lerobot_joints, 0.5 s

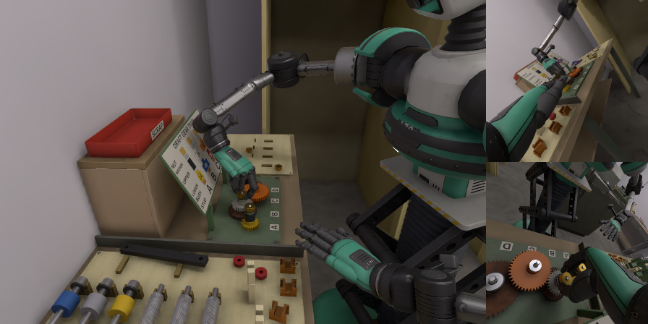R joints 92 49 -100 85 124 -82 -104, 452 -191 77, 0 0 -100, -68 73 0, 19, tips 15 30 124, 24 62 125, 7 66 125, -10 43 56, -22 42 51. L joints -2 79 -31 131 124 -18 -79, 320 109 52, 16 -44 -88, -31 83 -47, 29, tips 55 -104 74, 26 -141 100, 5 -153 102, -18 -145 97, -40 -122 85. Torso joints 235. Base. Camera 575 507 547, -16 -87 -47, -98 20 -3
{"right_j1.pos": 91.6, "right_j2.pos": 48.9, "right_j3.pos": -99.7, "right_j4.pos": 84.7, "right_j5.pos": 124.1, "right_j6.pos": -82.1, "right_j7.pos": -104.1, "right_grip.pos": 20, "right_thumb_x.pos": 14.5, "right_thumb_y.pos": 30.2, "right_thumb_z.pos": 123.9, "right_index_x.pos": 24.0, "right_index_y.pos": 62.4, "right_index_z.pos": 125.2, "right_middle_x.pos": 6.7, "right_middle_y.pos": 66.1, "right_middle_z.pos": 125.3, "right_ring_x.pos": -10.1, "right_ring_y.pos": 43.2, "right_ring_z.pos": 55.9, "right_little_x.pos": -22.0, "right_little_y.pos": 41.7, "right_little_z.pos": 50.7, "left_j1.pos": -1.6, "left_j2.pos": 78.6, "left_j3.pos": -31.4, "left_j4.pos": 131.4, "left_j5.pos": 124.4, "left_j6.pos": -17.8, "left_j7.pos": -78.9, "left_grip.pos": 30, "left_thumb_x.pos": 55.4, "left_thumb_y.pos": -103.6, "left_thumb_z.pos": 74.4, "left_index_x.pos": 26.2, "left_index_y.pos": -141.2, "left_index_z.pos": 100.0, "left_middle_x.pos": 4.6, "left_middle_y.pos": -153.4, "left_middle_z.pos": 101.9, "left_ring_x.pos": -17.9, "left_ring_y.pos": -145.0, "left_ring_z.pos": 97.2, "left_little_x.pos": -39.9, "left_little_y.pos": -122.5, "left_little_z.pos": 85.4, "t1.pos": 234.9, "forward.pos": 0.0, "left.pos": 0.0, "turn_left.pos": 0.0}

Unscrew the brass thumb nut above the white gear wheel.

{"right_j1.pos": 91.3, "right_j2.pos": 50.7, "right_j3.pos": -99.4, "right_j4.pos": 86.4, "right_j5.pos": 124.3, "right_j6.pos": -78.4, "right_j7.pos": -99.3, "right_grip.pos": 24, "right_thumb_x.pos": 14.6, "right_thumb_y.pos": 27.9, "right_thumb_z.pos": 124.0, "right_index_x.pos": 24.3, "right_index_y.pos": 65.3, "right_index_z.pos": 125.4, "right_middle_x.pos": 6.8, "right_middle_y.pos": 67.9, "right_middle_z.pos": 125.3, "right_ring_x.pos": -9.8, "right_ring_y.pos": 43.5, "right_ring_z.pos": 55.5, "right_little_x.pos": -21.6, "right_little_y.pos": 41.7, "right_little_z.pos": 50.7, "left_j1.pos": -1.5, "left_j2.pos": 78.3, "left_j3.pos": -31.6, "left_j4.pos": 131.2, "left_j5.pos": 124.2, "left_j6.pos": -17.9, "left_j7.pos": -78.8, "left_grip.pos": 29, "left_thumb_x.pos": 55.8, "left_thumb_y.pos": -103.8, "left_thumb_z.pos": 73.6, "left_index_x.pos": 26.2, "left_index_y.pos": -141.2, "left_index_z.pos": 99.0, "left_middle_x.pos": 4.9, "left_middle_y.pos": -153.0, "left_middle_z.pos": 102.0, "left_ring_x.pos": -18.1, "left_ring_y.pos": -144.7, "left_ring_z.pos": 97.1, "left_little_x.pos": -39.9, "left_little_y.pos": -122.5, "left_little_z.pos": 85.4, "t1.pos": 235.9, "forward.pos": 0.1, "left.pos": 0.0, "turn_left.pos": 0.0}
